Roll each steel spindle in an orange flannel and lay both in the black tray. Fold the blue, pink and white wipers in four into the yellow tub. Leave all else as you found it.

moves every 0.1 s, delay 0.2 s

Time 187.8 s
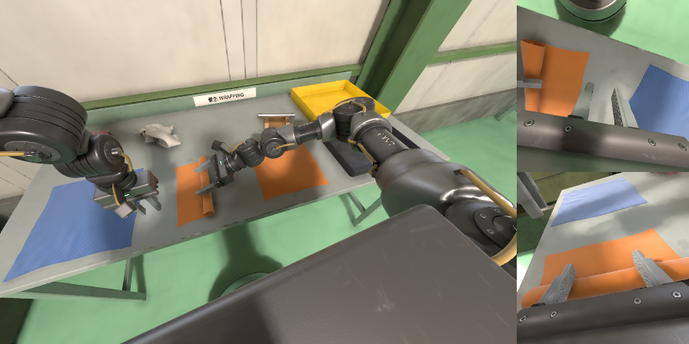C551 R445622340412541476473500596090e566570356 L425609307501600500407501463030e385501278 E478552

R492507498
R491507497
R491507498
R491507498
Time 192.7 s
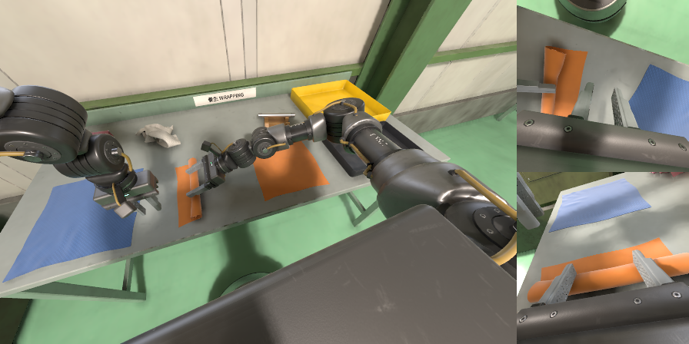C551 R439621338413542476473500596090e559571356 L425609307501600500407501463030e385501278 E478552

R490507497
R491507498
R492506498
R491507497
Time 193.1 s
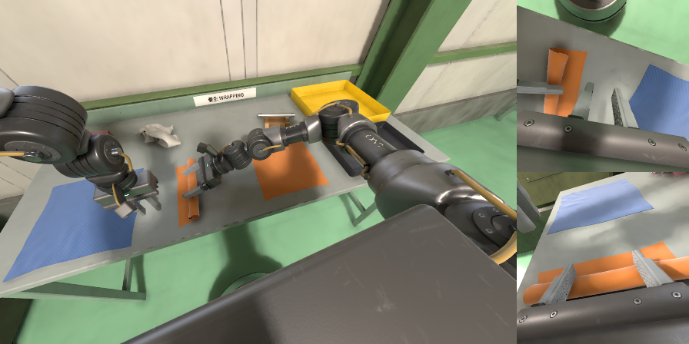C551 R435622337413542476473500596090e556572355 L425609307501600500407501463030e385501278 E478552

R490507497
R491508498
R491508497
R491507497
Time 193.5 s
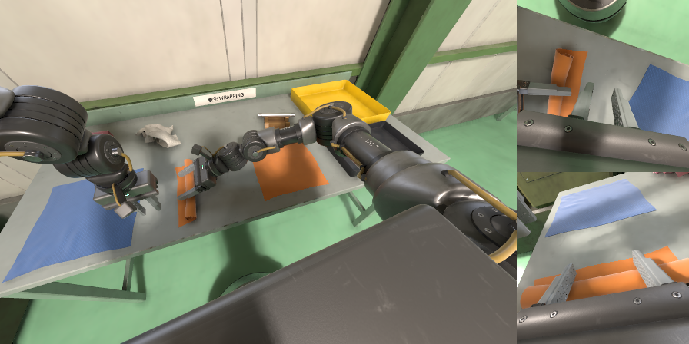C551 R431623336413542476473500596090e552573355 L425609307501600500407501463030e385501278 E478552

R490508497
R490508497
R492508498
R494507498
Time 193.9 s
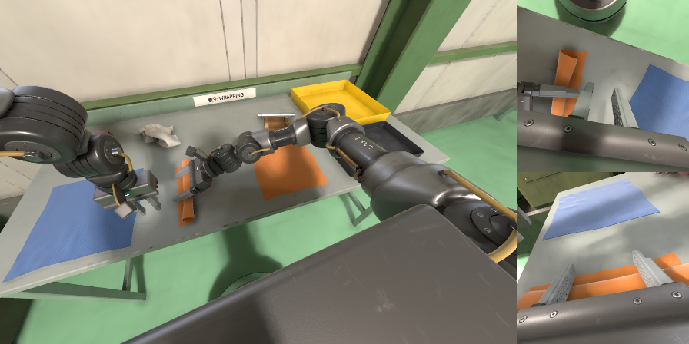C551 R427624335413542476473500596090e547574354 L425609307500600500407500463030e385501278 E478552

R495507499
R496506499
hold
hold
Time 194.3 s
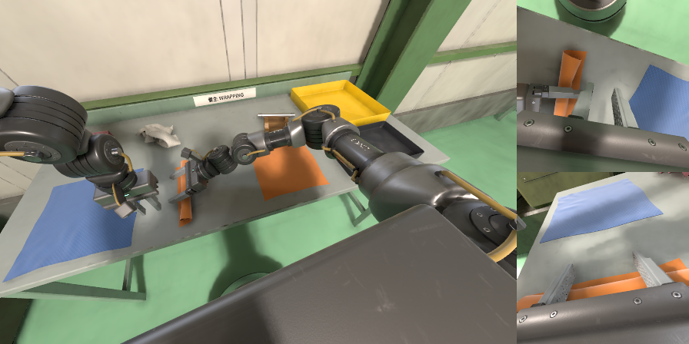C551 R424624334413542476473500596090e544574354 L425609307500600500407500463030e385501279 E478552

hold
R501502500
R500499500
R503495501500501501500
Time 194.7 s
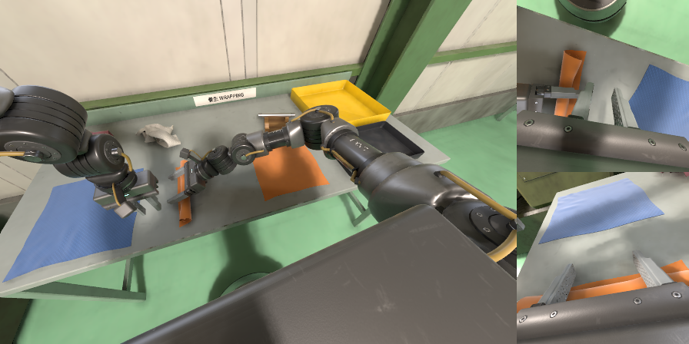C551 R423625333413543476473500596090e544575354 L425609307501600500407501463030e385501278 E478552

R508492502
R511492503
R512492503
R511494502
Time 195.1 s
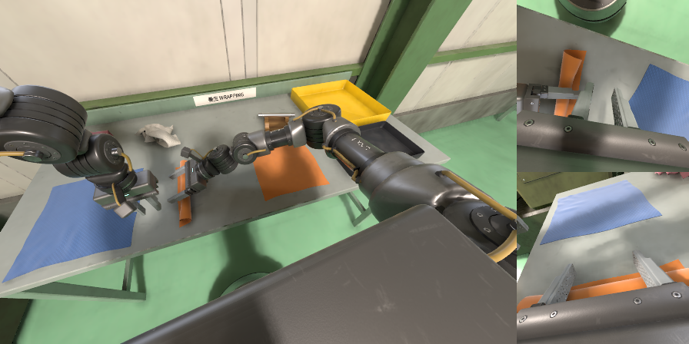C551 R425623334412542477474500597090e546574354 L425609307501600500407501463030e386501278 E478552

R510496503
R507499502
R505501502
hold
